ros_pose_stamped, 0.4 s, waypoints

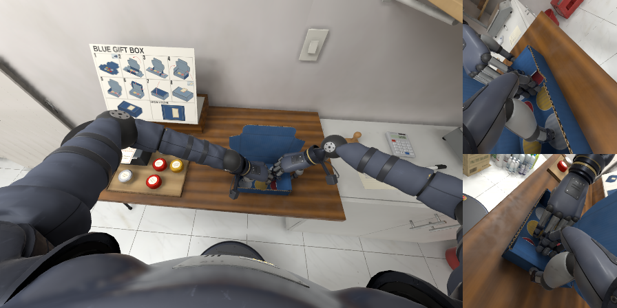R 443 -176 907, 0 -5 -100, -4 100 -5, 31, tips 16 27 123, 21 73 125, 4 74 124, -12 78 122, -27 79 109. L 424 -60 877, 18 -1 -98, -6 100 -2, 76, tips 13 -1 124, 20 -92 125, 4 -92 125, -12 -93 122, -28 -95 107. Base. Head 7 57. Camera 116 9 1545, 54 6 -84, 11 -99 0
right_pose: {position: {x: 0.4434, y: -0.1761, z: 0.9068}, orientation: {x: -0.022, y: 0.999, z: -0.026, w: 0.000}}
right_gripper: {position: 0.0312}
right_thumb: {thumb_x: 0.0156, thumb_y: 0.0274, thumb_z: 0.1227}
right_index: {index_x: 0.0208, index_y: 0.0728, index_z: 0.1245}
right_middle: {middle_x: 0.0041, middle_y: 0.0744, middle_z: 0.1238}
right_ring: {ring_x: -0.0124, ring_y: 0.0776, ring_z: 0.1217}
right_little: {little_x: -0.0274, little_y: 0.0794, little_z: 0.1094}
left_pose: {position: {x: 0.4241, y: -0.0597, z: 0.8770}, orientation: {x: -0.032, y: 0.995, z: -0.006, w: 0.090}}
left_gripper: {position: 0.0757}
left_thumb: {thumb_x: 0.0126, thumb_y: -0.0013, thumb_z: 0.1240}
left_index: {index_x: 0.0200, index_y: -0.0916, index_z: 0.1252}
left_middle: {middle_x: 0.0037, middle_y: -0.0925, middle_z: 0.1254}
left_ring: {ring_x: -0.0121, ring_y: -0.0928, ring_z: 0.1220}
left_little: {little_x: -0.0279, little_y: -0.0947, little_z: 0.1071}
base: {forward: 0.0000, left: 0.0000, turn_left: 0.000}
head: {pan: 0.115, tilt: 0.997}

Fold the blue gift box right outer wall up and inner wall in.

right_pose: {position: {x: 0.4444, y: -0.1771, z: 0.8935}, orientation: {x: -0.023, y: 0.999, z: -0.027, w: -0.002}}
right_gripper: {position: 0.0258}
right_thumb: {thumb_x: 0.0160, thumb_y: 0.0305, thumb_z: 0.1225}
right_index: {index_x: 0.0208, index_y: 0.0710, index_z: 0.1248}
right_middle: {middle_x: 0.0041, middle_y: 0.0752, middle_z: 0.1244}
right_ring: {ring_x: -0.0124, ring_y: 0.0710, ring_z: 0.1217}
right_little: {little_x: -0.0275, little_y: 0.0728, little_z: 0.1094}
left_pose: {position: {x: 0.4251, y: -0.0565, z: 0.8655}, orientation: {x: -0.032, y: 0.996, z: 0.002, w: 0.088}}
left_gripper: {position: 0.0765}
left_thumb: {thumb_x: 0.0147, thumb_y: -0.0010, thumb_z: 0.1243}
left_index: {index_x: 0.0211, index_y: -0.0929, index_z: 0.1254}
left_middle: {middle_x: 0.0037, middle_y: -0.0927, middle_z: 0.1255}
left_ring: {ring_x: -0.0123, ring_y: -0.0941, ring_z: 0.1217}
left_little: {little_x: -0.0279, little_y: -0.0949, little_z: 0.1066}
head: {pan: 0.113, tilt: 0.995}
